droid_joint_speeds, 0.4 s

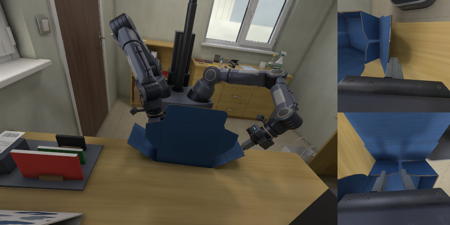R joints 9 42 20 97 -32 42 -60, 512 -123 78, 10 22 -97, -100 4 -9, 35. L joints 49 61 61 75 -39 73 5, 542 252 84, -3 -55 -83, 5 83 -55, 0. Torso joints 485. Base. Camera 1058 -146 560, -85 8 -53, 2 99 12

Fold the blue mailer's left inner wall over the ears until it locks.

[0.00, 0.00, 0.00, 0.00, 0.00, 0.00, 0.00, 0.67, -0.23, -0.22, 0.01, 0.19, -0.12, -0.03, 0.40, 0.86, 0.001, 0.000, 0.000, 0.000]
